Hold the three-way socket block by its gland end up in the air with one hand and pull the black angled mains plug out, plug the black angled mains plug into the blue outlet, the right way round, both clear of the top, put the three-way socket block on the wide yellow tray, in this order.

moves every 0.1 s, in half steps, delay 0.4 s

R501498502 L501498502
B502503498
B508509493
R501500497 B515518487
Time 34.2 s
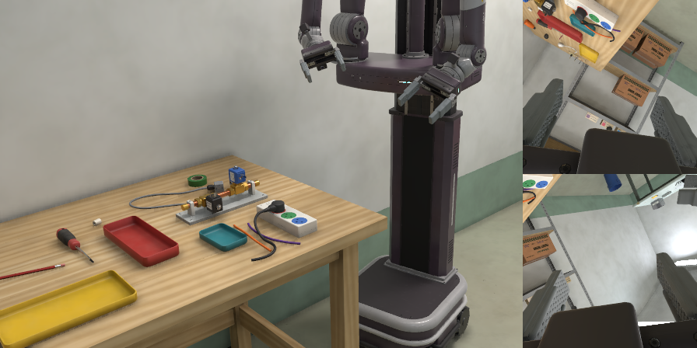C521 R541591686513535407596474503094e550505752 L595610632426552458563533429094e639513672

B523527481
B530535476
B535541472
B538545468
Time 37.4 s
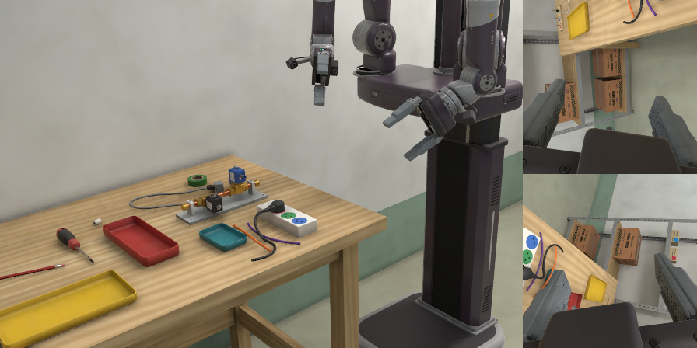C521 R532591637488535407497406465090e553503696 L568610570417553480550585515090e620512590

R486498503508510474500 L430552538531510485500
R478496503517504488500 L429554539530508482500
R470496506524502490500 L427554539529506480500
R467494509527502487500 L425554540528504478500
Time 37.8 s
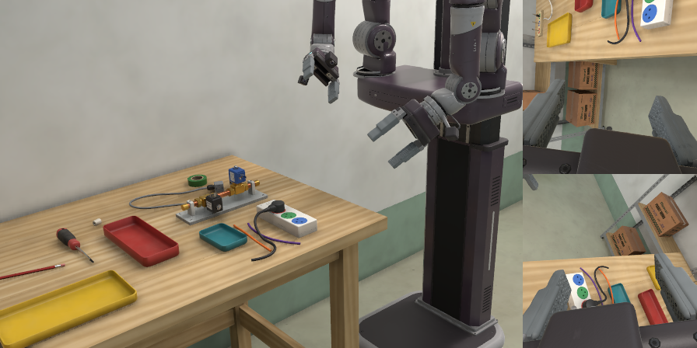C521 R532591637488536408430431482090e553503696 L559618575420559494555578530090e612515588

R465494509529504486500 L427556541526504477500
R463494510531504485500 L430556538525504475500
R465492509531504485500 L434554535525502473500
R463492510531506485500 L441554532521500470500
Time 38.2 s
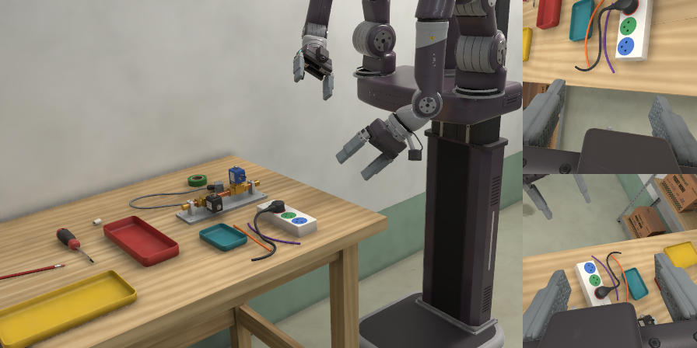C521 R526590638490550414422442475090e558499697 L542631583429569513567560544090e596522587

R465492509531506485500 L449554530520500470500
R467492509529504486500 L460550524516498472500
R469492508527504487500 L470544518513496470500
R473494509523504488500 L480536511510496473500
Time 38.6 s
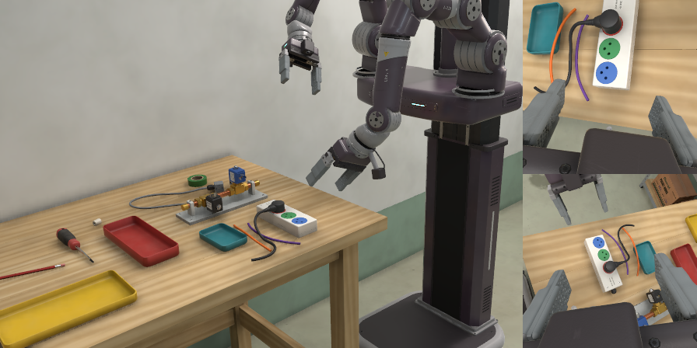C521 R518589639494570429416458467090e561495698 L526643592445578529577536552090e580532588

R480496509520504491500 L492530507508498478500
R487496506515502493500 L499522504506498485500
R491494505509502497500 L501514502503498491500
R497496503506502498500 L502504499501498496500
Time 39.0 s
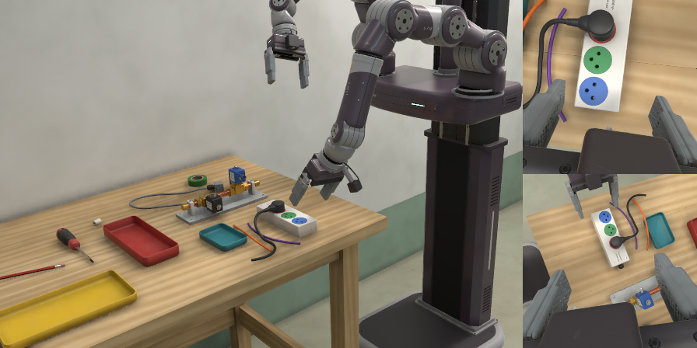C521 R510587641500584445411475462090e559495696 L518654597463585538582511556090e569543591

hold
hold
hold
L501500502
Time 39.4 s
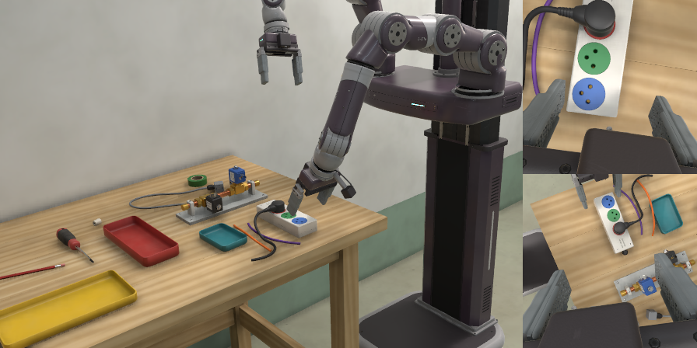C521 R506586642502589454409483462090e556496694 L517659597471587541582500558090e566550591

hold
R504498501
hold
hold
hold
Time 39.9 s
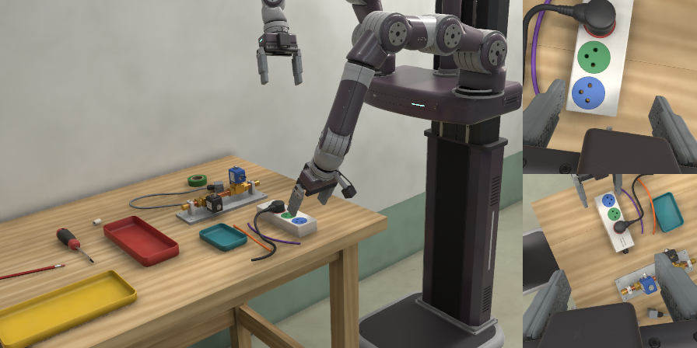C521 R507587642503589454409483462090e556496694 L517659597471587541581500558090e566550591

L506492487
L509486472
L511484463
L513484462500498500500
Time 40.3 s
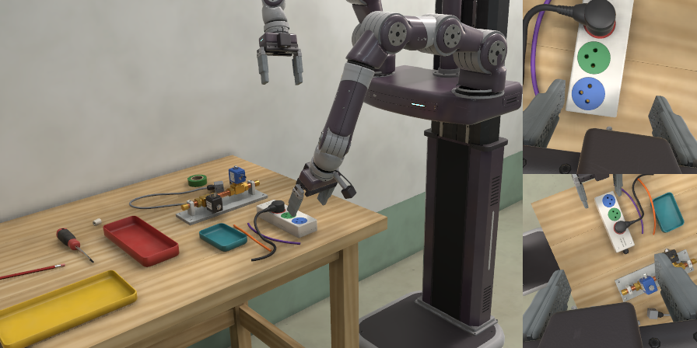C521 R507587642503589454409483462090e556496694 L517659597471587541581500558090e566550591

L510486467
L507488477
hold
L504496499
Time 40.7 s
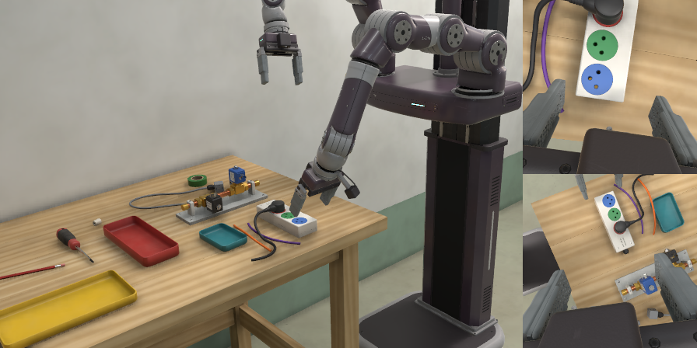C521 R507587642503589454409483462090e556496694 L518657591471587541581500558090e568549588

L503498501
hold
hold
hold
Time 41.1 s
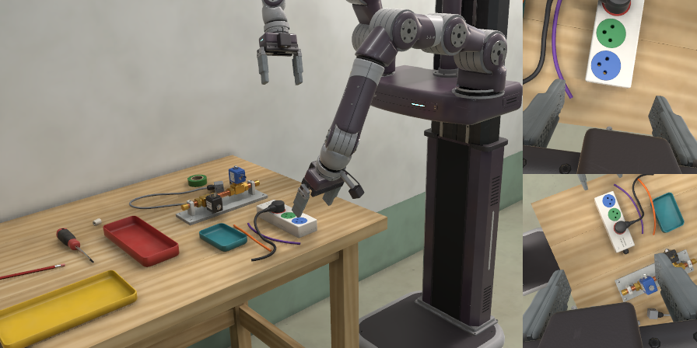C521 R507587642503589454409483462090e556496694 L519655587471587540581500559090e570548585

L503498501
hold
L503496501
hold
L503498501
hold
L496498508
L487500519
L480500528
L478500535
L479500532
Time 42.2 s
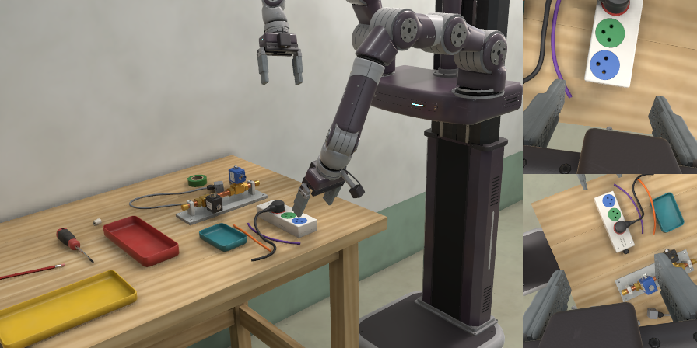C521 R507587642503589454409483462090e556496694 L520655587471587540581500559090e570548585

L483500525
L491498516
L498498507
hold
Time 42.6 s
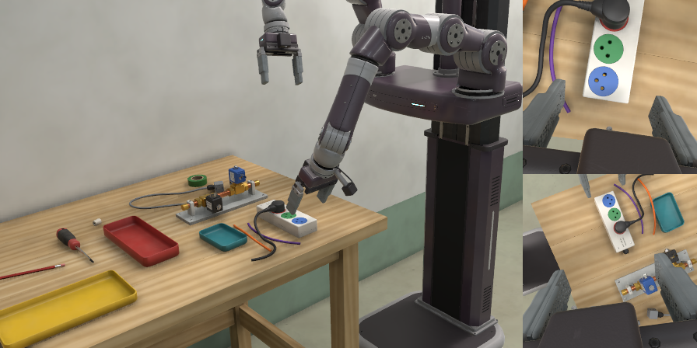C521 R507587642503589454409483462090e556496694 L515655592471587540581500559090e567548589

hold
L497514505
L494530508501500502500
L493542511
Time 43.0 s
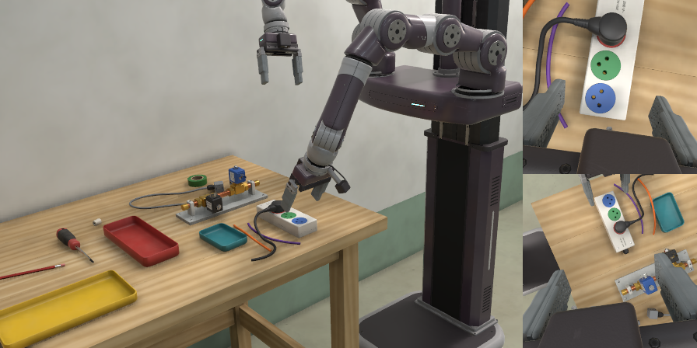C521 R507587642503589454409483462090e556496694 L513655596471587540581500559090e566549592

L492548513
L494542513
L495532510498498501490
L498522507
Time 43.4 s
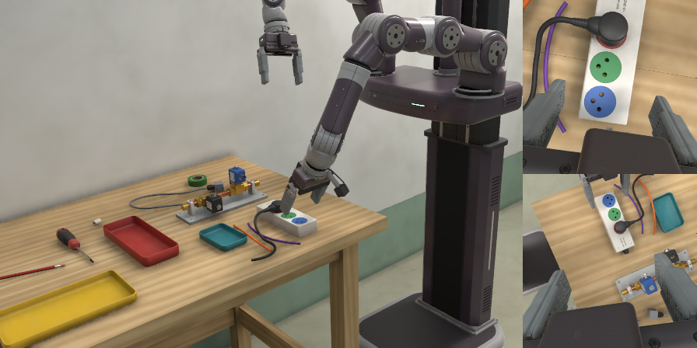C521 R507587642503589454409483462090e556496694 L512659597470586541581500559090e565552592

L499512504
L501504502
hold
hold
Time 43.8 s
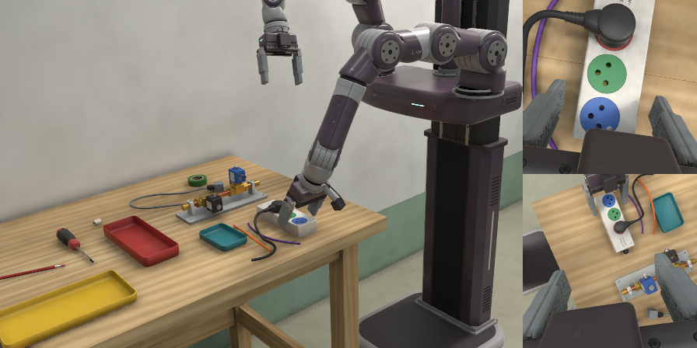C521 R507587642503589454409483462090e556496694 L510668599470587540581500559088e563561593

L503498501501500502460
L503498501501500502460
L502498499500500500460
L502498499500500500490
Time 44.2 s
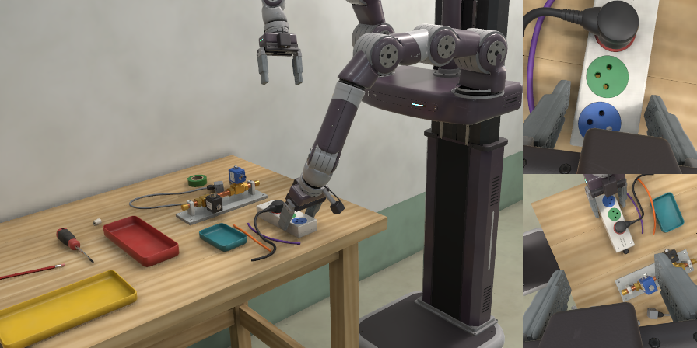C521 R507587642503589454409483462090e556496694 L510670600470587540580501559080e562562593

L502498499500500500490
L503498501500500500490
hold
hold
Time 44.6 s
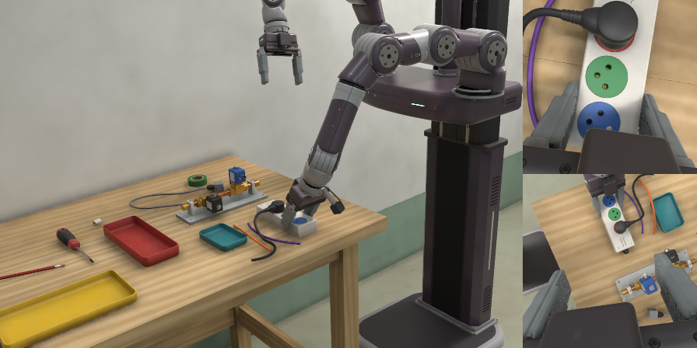C521 R507587642503589454409483462090e556496694 L509670600470586540580501559064e562562593

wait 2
L513496487
L523488475
L525462475
L519436481
L512416492
R504498501 L506406500503502501500
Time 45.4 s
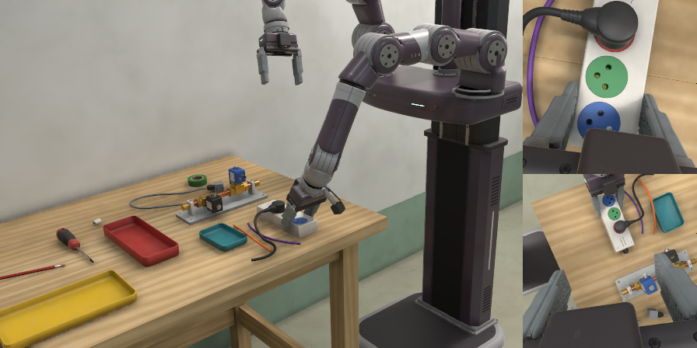C521 R507587643503589454409483462090e556496694 L510670599470586540581501559064e563562592

R507500496 L508404506504508507500
R511502488 L513404508506512511500
R515506480 L520404510507514515500
R520508477 L523406513510516518500
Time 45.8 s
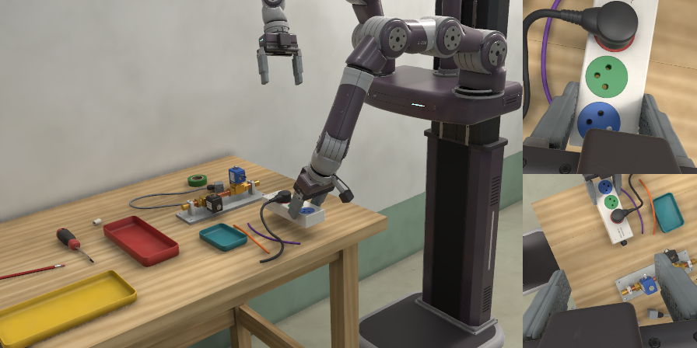C521 R507587642503589454409483462090e556496694 L514658594469587540580501560064e566550590

R523510473 L523410513510518518500
R521510470 L523414513510518518500
R521510470 L522426514509516516500
R520510472 L516438511507512515500
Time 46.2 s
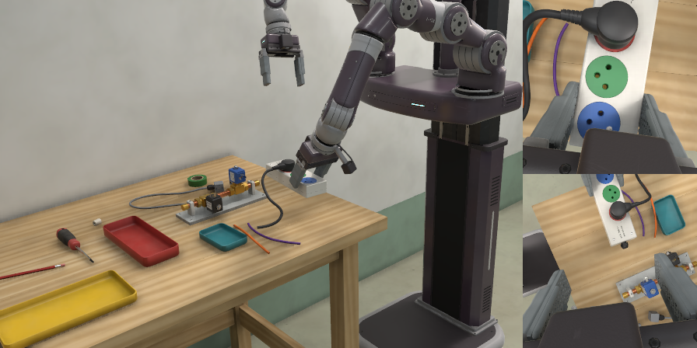C521 R508588640503589454409483462090e556496693 L517638596467583545585505553064e573534591

R518508477 L513452508506510511500
R515506482 L511466507504508507500
R513504487 L506480504
R509502491
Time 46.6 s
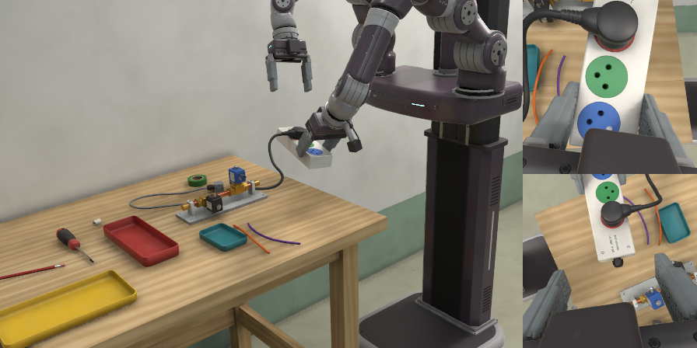C521 R513590633503589454409483462090e557496690 L522620599463576554590513542064e581524592

L501496502503500501500
hold
hold
R503498501
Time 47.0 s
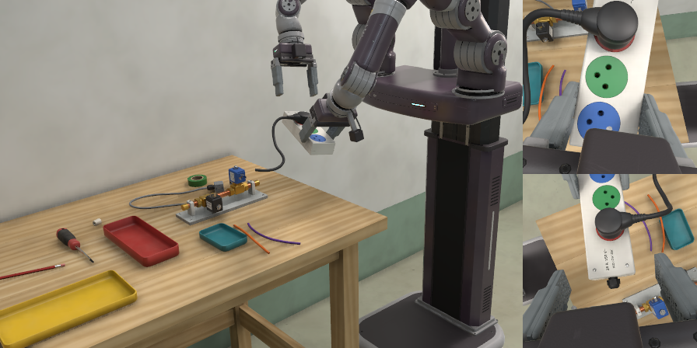C521 R516592628503589454409483462090e557497687 L524613600462572558591517538064e584520592

hold
R503504495496500499500
R504516486491500497500
R507530477486500496500
R508540468483500493500
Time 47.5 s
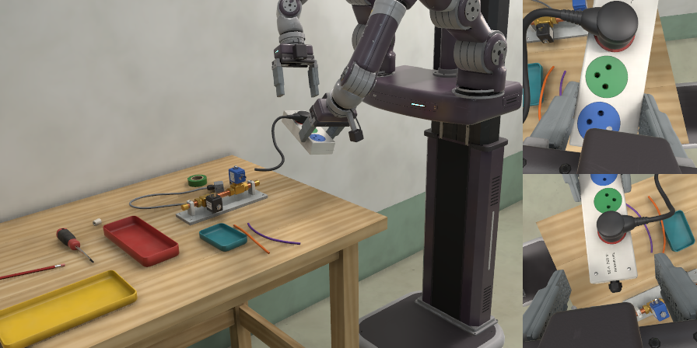C521 R516592628503589454409483462090e557497687 L524613600462572558591517538064e584520592

R506544468485500494500 L503498501
R503540478491500497500
R503530489496500499490
R503520495
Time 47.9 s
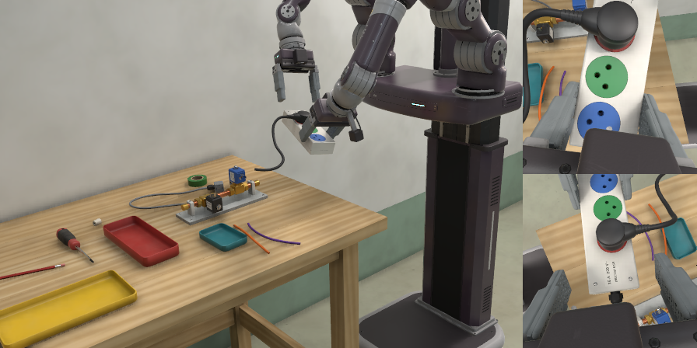C521 R517596624505586449409483463090e554499685 L524613600462572558591517538064e584520592

R501510497
hold
hold
R503498501500500500460
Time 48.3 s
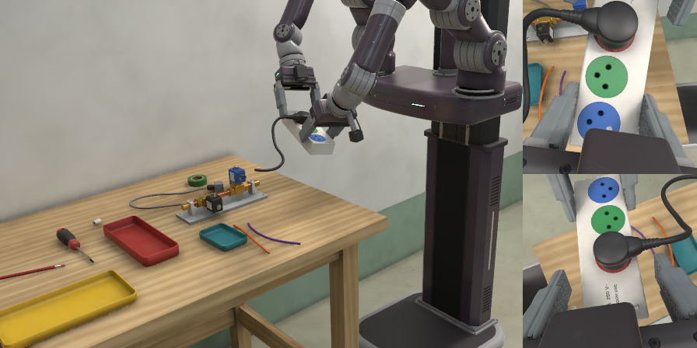C521 R517605619508582443408483464079e547504679 L524613600462572558591517538064e584520592

R503498501500500500460
R501498502498500501490
R501498502498500501490
R503496501500500500490
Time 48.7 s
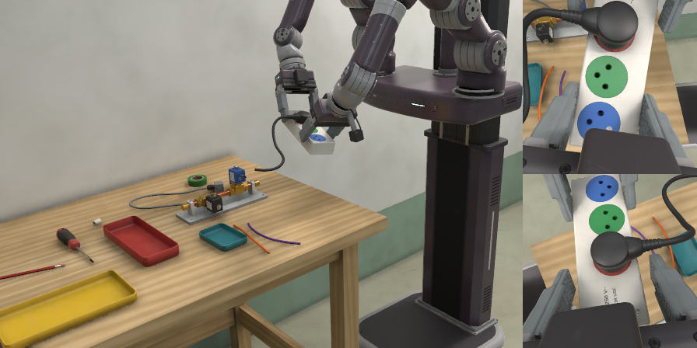C521 R517607618507582443408483464080e546505678 L524613600462572558591517538064e584520592

hold
hold
hold
R501498502 L503498503500500500515
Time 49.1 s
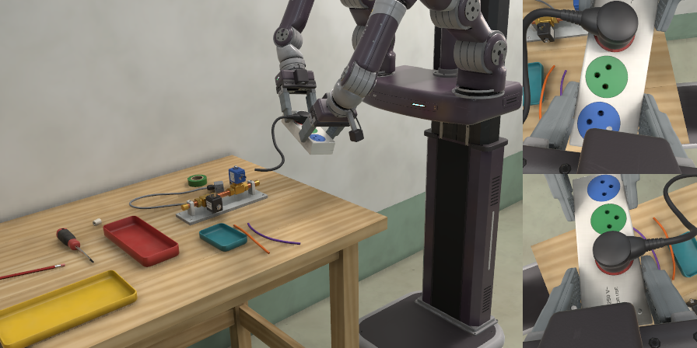C521 R517607619508581443408483464063e546505679 L524613600462572558591517539064e584520592

hold
L501498502
hold
L504494499500502500512
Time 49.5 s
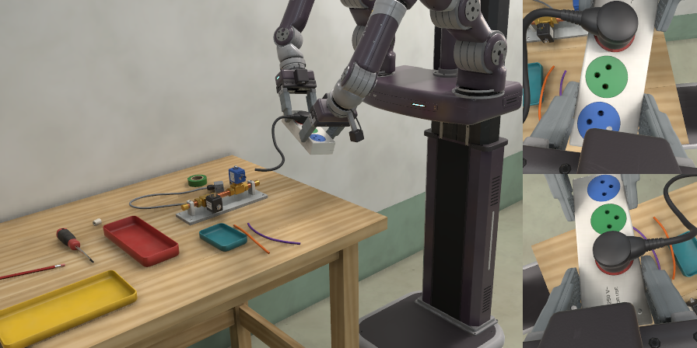C521 R518607619508582443408483464063e546505678 L524613600462572558591517539064e584520592

L511476490
L517458482500498500500
L515464487499492498500
L509476495501488496500
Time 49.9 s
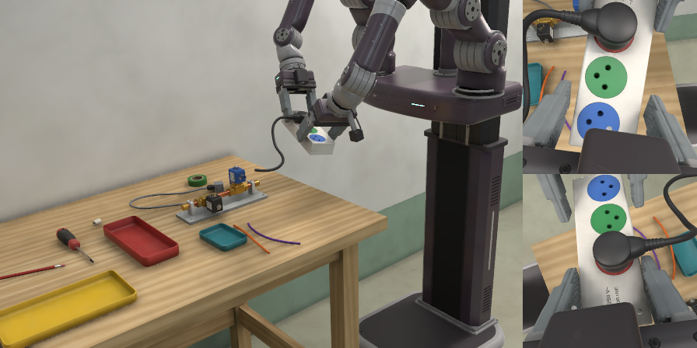C521 R517607619508582443408483464063e546505678 L524613600462572558591517539079e584520592

L504478501504480492500
L503476501503474489500
L503474503502470487500
L504474507504466486460
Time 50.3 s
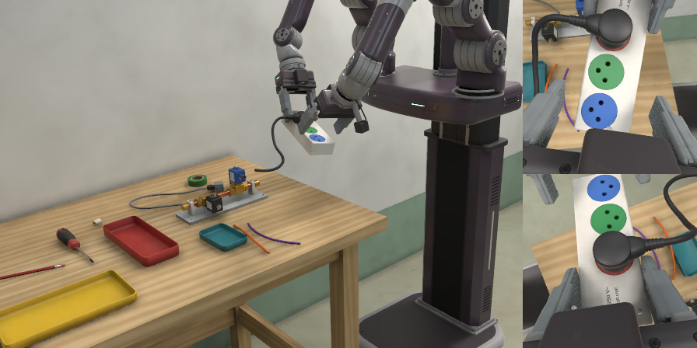C521 R517607619508582443408483464063e546505678 L526607597461572557590517540091e588516593

L503476509504466488460
L500480513503468489463
L498484513502466487500
L499484515504466486500
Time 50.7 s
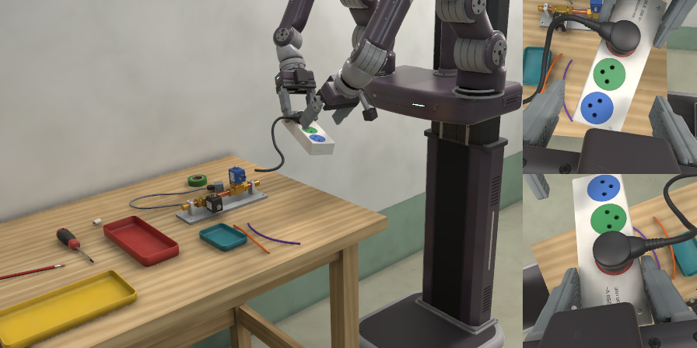C521 R517607619508582443408483464063e546505678 L527602597456574551582509557091e592510596

L497486518504468486500
L498490520504468486500
L497492522502466487500
L497492522502466487500
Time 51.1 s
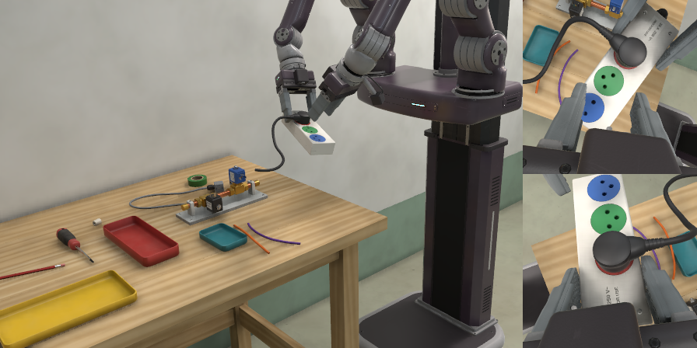C521 R517607619508582443408483464063e546505678 L527598599451577541564500577049e597505603

L496494520504466486500
L494498521504466486500
L494500521503468489500
L494500521503470489500
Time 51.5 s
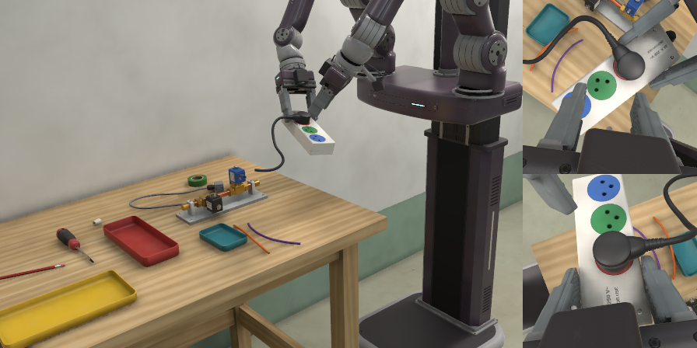C521 R517607619508582443408483464063e546505678 L526596603450581530542492590049e599501609

L497500518503474489500
L498502513501478491500
L499502509503484495500
L500500506501488496500
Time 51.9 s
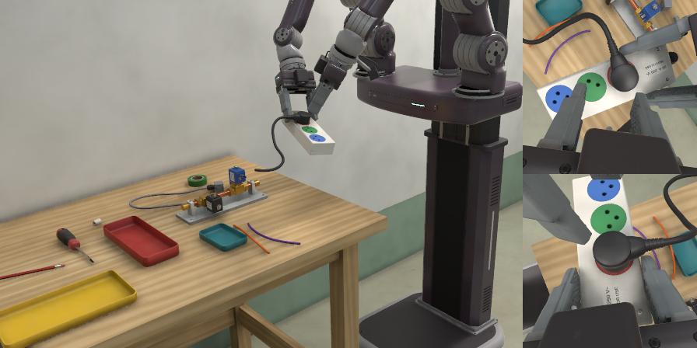C521 R517607619508582443408483464063e546505678 L524596607452586520516486598049e600500614

L501498504
hold
hold
hold
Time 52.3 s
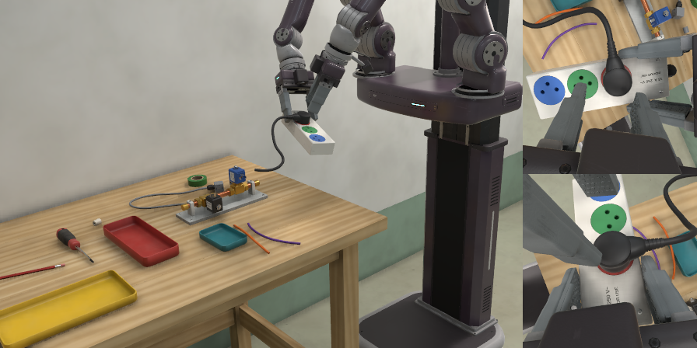C521 R517607619508582443408483464063e546505678 L523596611455588514499484599049e599499617

hold
L496506506502500499500
L489514510
L485522513
L483526512
L484524509
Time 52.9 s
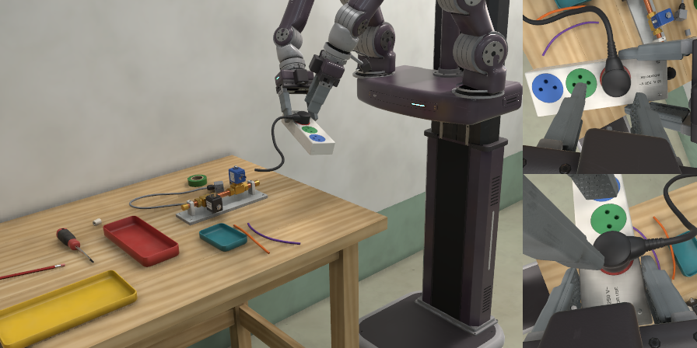C521 R517607619508582443408483464063e546505678 L523596611456589512496484599049e599499618

L490522508
L493516504
L496508501
hold
